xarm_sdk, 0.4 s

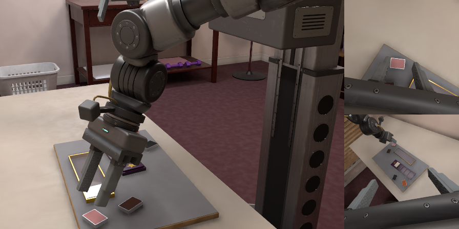R 442 -57 305, 42 65 -63, 81 -58 -5, 110. L 631 330 67, 47 14 -87, 29 -96 1, 48. Camera 741 890 427, -39 -85 -37, -91 41 1
right.set_servo_cartesian([442.3, -57.0, 305.1, -175.2, -50.8, 51.0])
right.set_gripper_position(850)
left.set_servo_cartesian([631.2, 330.1, 67.0, 179.4, -29.3, 17.4])
left.set_gripper_position(370)

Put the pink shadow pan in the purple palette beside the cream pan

right.set_servo_cartesian([442.2, -57.1, 305.6, -175.2, -50.8, 51.0])
left.set_servo_cartesian([634.0, 337.2, 59.0, 180.0, -29.7, 21.1])
